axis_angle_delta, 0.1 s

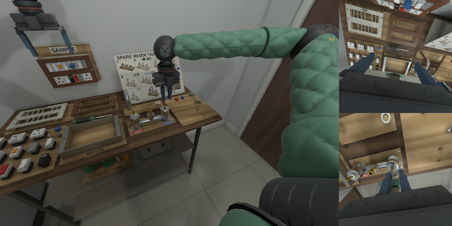R 614 -220 986, 0 -1 -100, 1 -100 1, 21. L 828 186 1176, 0 0 -100, 0 -100 0, 110. Base. Head -23 38. Camera 142 -34 1294, 72 -31 -62, -39 -92 0

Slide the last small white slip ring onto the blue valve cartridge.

right position: 0.1 1.0 -0.1; rotation: 0.84 -0.54 0.05 0.2; gripper: 1.7
left position: 0.0 0.0 0.0; rotation: -0.70 -0.72 0.01 0.1
base: 0.0 0.0 0.0
